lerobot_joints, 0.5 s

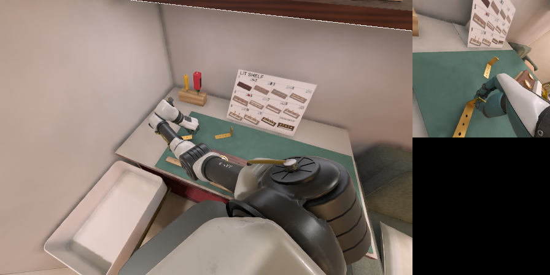R joints 42 -2 44 -34 -104 117, 524 -316 68, 0 0 -100, -47 -88 0, 0, tips 16 39 124, 25 51 125, 8 52 125, -9 41 57, -21 40 53. Torso joints 416. Base. Head -38 52. Camera 55 -49 711, 48 -38 -79, -61 -79 0
{"j1.pos": 42.1, "j2.pos": -2.0, "j3.pos": 44.5, "j4.pos": -34.4, "j5.pos": -103.9, "j6.pos": 116.9, "grip.pos": 0, "thumb_x.pos": 15.5, "thumb_y.pos": 39.1, "thumb_z.pos": 123.9, "index_x.pos": 24.6, "index_y.pos": 51.3, "index_z.pos": 125.1, "middle_x.pos": 8.3, "middle_y.pos": 51.8, "middle_z.pos": 125.2, "ring_x.pos": -9.5, "ring_y.pos": 40.6, "ring_z.pos": 57.5, "little_x.pos": -21.3, "little_y.pos": 40.0, "little_z.pos": 52.6, "t1.pos": 415.8, "forward.pos": 0.0, "left.pos": 0.0, "turn_left.pos": 0.0, "pan.pos": -37.9, "tilt.pos": 51.9}

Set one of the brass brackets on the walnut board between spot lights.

{"j1.pos": 42.1, "j2.pos": -2.0, "j3.pos": 51.7, "j4.pos": -35.7, "j5.pos": -110.0, "j6.pos": 112.5, "grip.pos": 0, "thumb_x.pos": 17.9, "thumb_y.pos": 61.1, "thumb_z.pos": 114.4, "index_x.pos": 20.8, "index_y.pos": 42.0, "index_z.pos": 121.2, "middle_x.pos": 5.5, "middle_y.pos": 41.0, "middle_z.pos": 119.3, "ring_x.pos": -10.1, "ring_y.pos": 43.3, "ring_z.pos": 55.8, "little_x.pos": -21.6, "little_y.pos": 41.9, "little_z.pos": 50.8, "t1.pos": 415.8, "forward.pos": 0.0, "left.pos": 0.0, "turn_left.pos": 0.0, "pan.pos": -37.8, "tilt.pos": 52.0}
